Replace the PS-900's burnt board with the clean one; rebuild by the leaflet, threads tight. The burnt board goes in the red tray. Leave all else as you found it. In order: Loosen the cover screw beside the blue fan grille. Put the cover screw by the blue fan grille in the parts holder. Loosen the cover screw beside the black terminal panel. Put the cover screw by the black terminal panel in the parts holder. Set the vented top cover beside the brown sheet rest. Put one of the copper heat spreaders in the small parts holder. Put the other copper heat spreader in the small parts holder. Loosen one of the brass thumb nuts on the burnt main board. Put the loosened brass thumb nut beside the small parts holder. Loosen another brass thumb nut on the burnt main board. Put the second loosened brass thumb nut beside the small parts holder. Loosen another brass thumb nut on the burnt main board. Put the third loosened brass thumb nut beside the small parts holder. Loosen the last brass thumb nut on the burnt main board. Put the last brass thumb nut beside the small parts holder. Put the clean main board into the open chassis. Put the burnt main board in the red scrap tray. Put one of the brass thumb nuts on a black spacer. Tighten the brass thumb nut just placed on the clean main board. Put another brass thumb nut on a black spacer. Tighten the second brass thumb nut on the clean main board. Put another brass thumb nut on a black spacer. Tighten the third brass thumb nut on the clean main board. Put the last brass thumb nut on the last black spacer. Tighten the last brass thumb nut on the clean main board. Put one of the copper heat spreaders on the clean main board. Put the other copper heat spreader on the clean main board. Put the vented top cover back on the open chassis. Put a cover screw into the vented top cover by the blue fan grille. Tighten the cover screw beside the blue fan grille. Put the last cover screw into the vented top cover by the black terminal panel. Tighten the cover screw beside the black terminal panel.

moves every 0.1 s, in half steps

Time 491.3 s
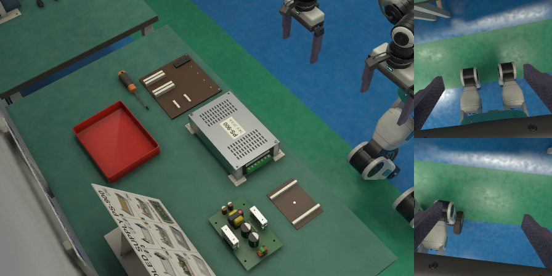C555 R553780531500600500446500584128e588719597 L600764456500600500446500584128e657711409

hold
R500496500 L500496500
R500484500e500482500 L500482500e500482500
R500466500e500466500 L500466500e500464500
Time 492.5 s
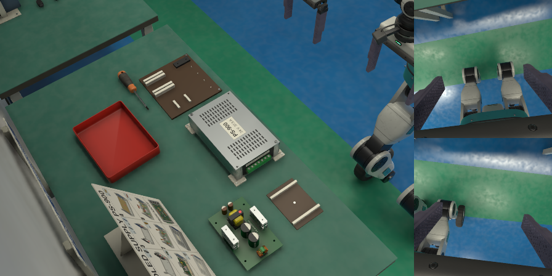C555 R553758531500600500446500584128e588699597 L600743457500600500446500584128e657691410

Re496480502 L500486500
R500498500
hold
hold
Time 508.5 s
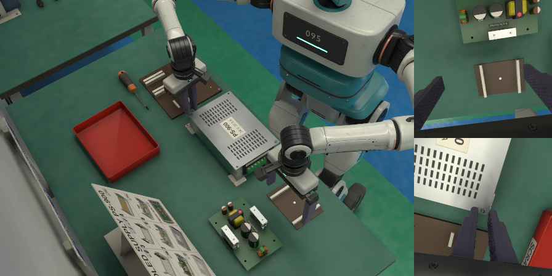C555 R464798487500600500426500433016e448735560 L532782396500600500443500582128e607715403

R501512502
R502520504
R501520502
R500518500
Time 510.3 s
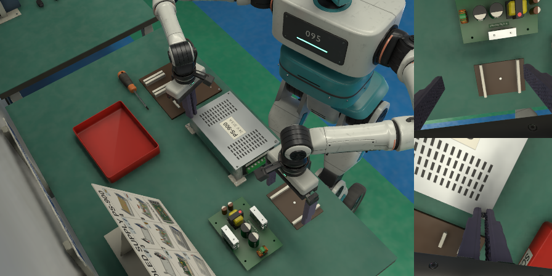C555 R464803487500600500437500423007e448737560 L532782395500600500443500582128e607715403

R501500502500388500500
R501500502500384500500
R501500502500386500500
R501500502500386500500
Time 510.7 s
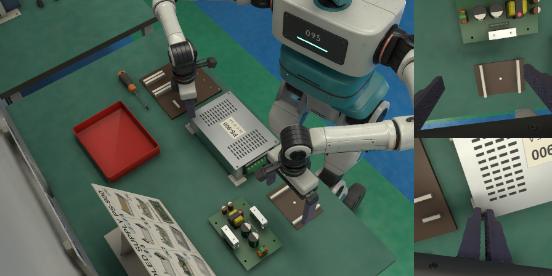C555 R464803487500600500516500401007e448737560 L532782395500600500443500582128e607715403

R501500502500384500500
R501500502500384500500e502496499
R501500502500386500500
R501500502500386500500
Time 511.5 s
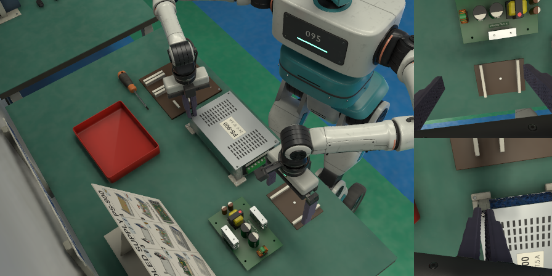C555 R464803487500600499591500542007e448737560 L532782395500600500443500582128e607715403

R499500503502386499500
R499500503501386502500
R499500503501386502500e500498500
R499500503500386500500
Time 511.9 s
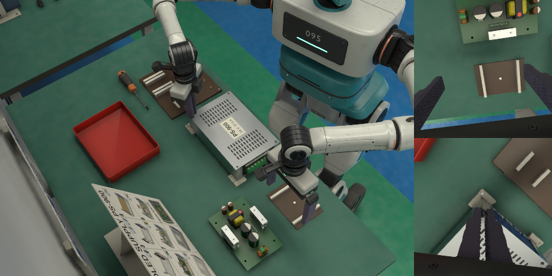C555 R464803487500600500528500596007e448737560 L532782395500600500443500582128e606715403

R499500503500386500500
R499502503501386502500
R499502503501386502500e502498499
R498502501500386500500
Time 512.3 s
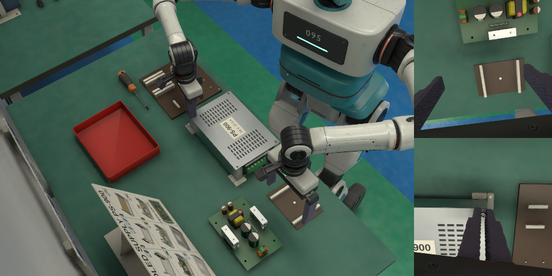C555 R464803487500600499445500584007e448738560 L532781395500600500443500582128e607715403

R498502501502386499500
R498502501500386500500
R498502501500386500500e500496500 Le501500502
R498502501500400500510
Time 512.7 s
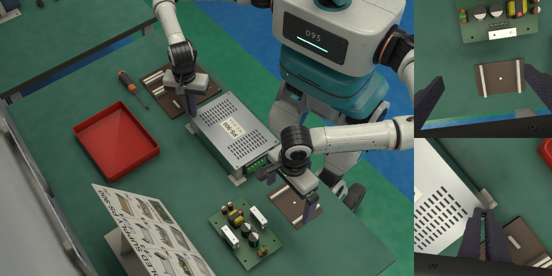C555 R464803487501600500403501523007e448737560 L532782395500600500443500582128e607715403

R500502500501482502508
R500502500501572502500
R500502500500612500500
R500502500500620500500
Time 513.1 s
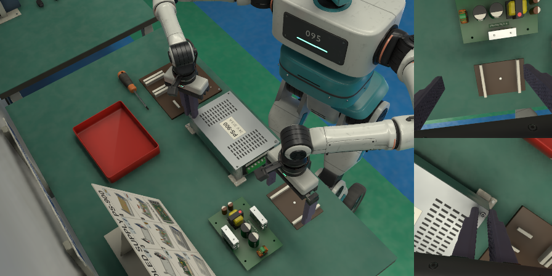C555 R464803487500600500419500559015e448738560 L532782395500600500443500582128e607715403

R498500501500620500500e501496502
R500498500500620500500
R500498500500620500500
R500502500500618500500
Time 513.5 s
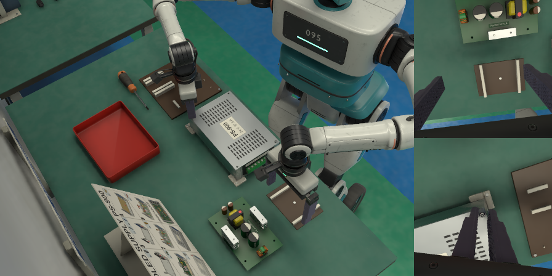C555 R464803487500600500485500599015e448738560 L532782396500600500443500582128e607714403

R499500498500618500500e500494500 Le501500502
R500498500500620500500
R500500500500620500500
R500500500500620500500
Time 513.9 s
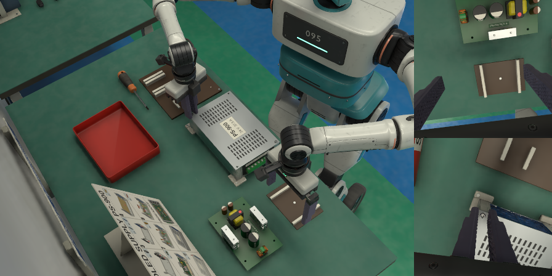C555 R464803487500600500576500565015e448737560 L532781395500600500443500582128e607714403

R500500500500618500500
R500500500500618500500e501494502
R500500500500620500500
R500500500500620500500
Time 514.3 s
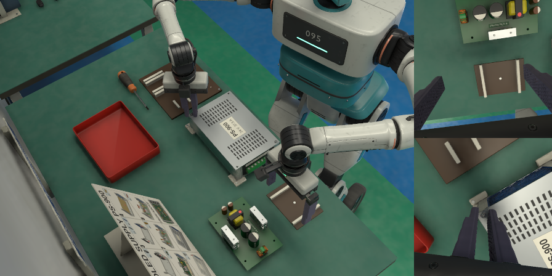C555 R464803487500600500598500481015e448737560 L532782395500600500443500582128e606714404

R501502502500618500500
R500500500501618502500
R500498500501620502500e500494500
R500500500500620500500
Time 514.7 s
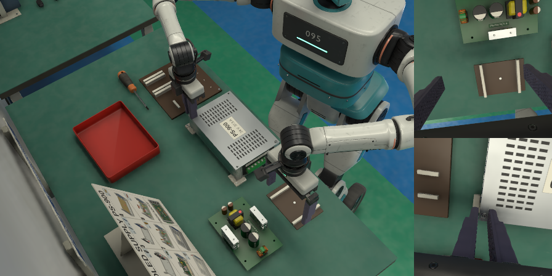C555 R464803487500600500556500417015e448737560 L532782395500600500443500582128e606715404

R500500500500618500500
R500500500500618500500
R500500500500620500500e501494497
R500500500500620500500
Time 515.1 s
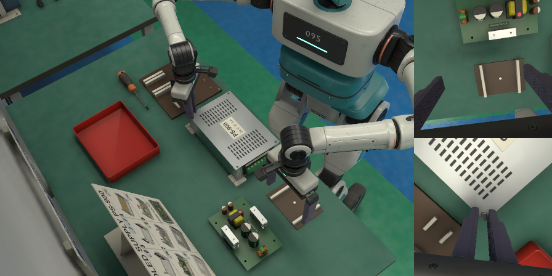C555 R464803487500600500459500409015e448736560 L532781395500600500443500582128e606715404

R500500500500618500500
R500500500500610500485
R500500500500570500500
R500500500500526500500
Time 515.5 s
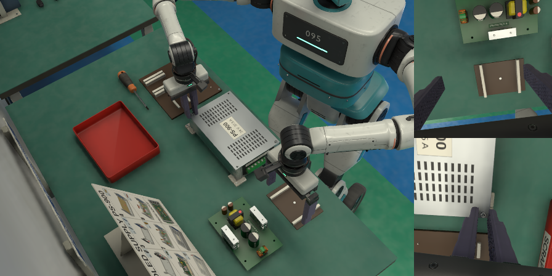C555 R464803487500600500413500451009e448737560 L532782395500600500443500582128e606714404

hold
hold
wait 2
R500500500500450500500
R500500500500400500500e501494497
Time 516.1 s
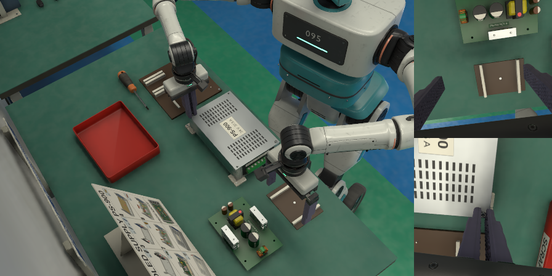C555 R464803487500600500420500439007e448737560 L532782395500600500443500582128e606715404

R502500499500382500500
R502502499500382500500
R503502501500382500500
R503502501500380500500
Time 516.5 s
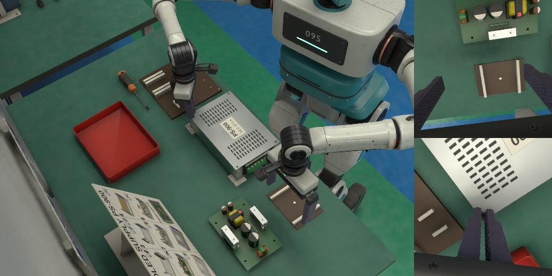C555 R464803487500600500497500400007e448737560 L532782395500600500443500582128e606715404

R501502502500380500500
R501502502500380500500e501496502
R501502502502380499500
R502502504502382499500
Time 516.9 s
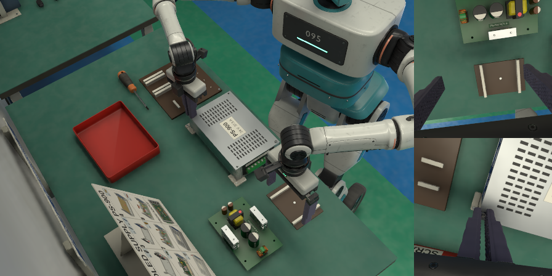C555 R464803486500600500577500436007e448736560 L532782395500600500443500582128e607715403

R502502504500382500500
R502502504500380500500
R500502504502380499500e501498497
R500502504503380501500
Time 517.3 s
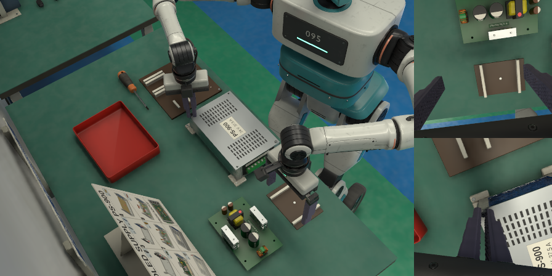C555 R464803486500600499598500520007e448737560 L532782395500600500443500582128e607715404

R499502503503382501500
R499502503502382499500
R499502503500380500500e501496502
R497502504500380500500
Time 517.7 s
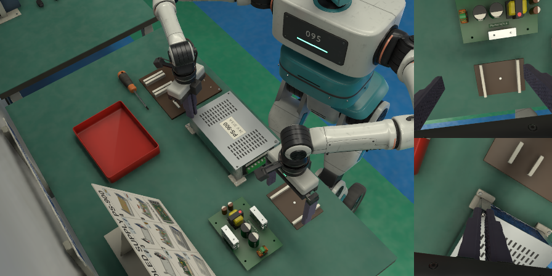C555 R465802487500600500545500589007e448737560 L532782395500600500443500582128e606715404

R497502504501382502500
R496502502501382502500
R496502502500380500500
R498502501500380500500
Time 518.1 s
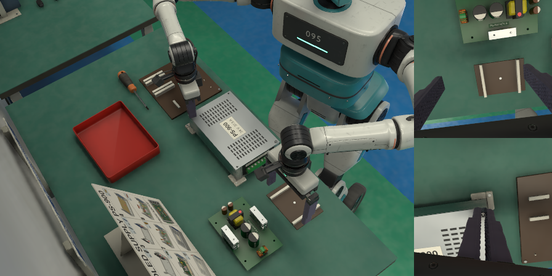C555 R465802487500600500469500595007e448738560 L532782396500600500443500582128e606715404

R498502501501382502500e500496500
R498502501501382502500
R498502501500380500500
R498502501500396500510
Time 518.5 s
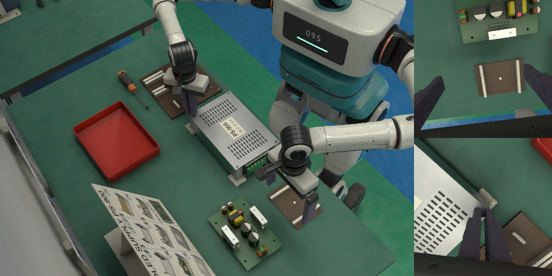C555 R464802487500600500403500524007e448738560 L532782396500600500443500582128e606714403

R500502500500482500508
R500502500500570500500e503496501
R500502500500612500500
R499500498500620500500
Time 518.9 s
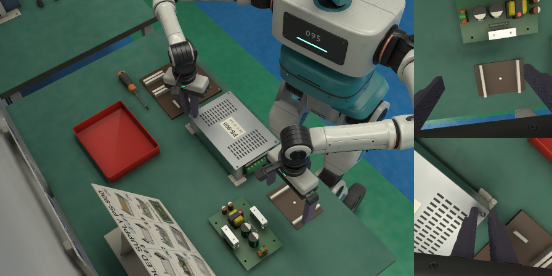C555 R464803487500600500408500539017e448737560 L532782396500600500443500582128e606714403

R499500498500620500500
R500500500500620500500e501498502
R500500500500620500500
R500500500500620500500
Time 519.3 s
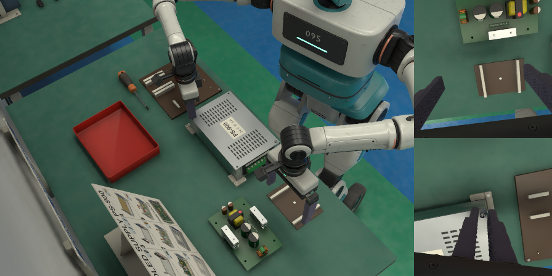C555 R464803487500600500474500597015e448737560 L532782395500600500443500582128e607715403

R500500500500618500500
R500500500500618500500e501494502
R500500500500620500500
R500500500500620500500
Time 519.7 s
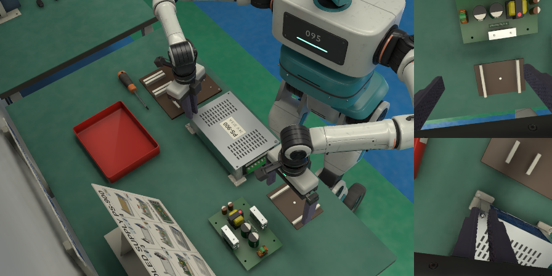C555 R464803487500600500559500580015e448737560 L532781395500600500443500582128e606714404

R500500500500618500500
R500500500500618500500
R500500500500620500500e501494502
R500500500500620500500
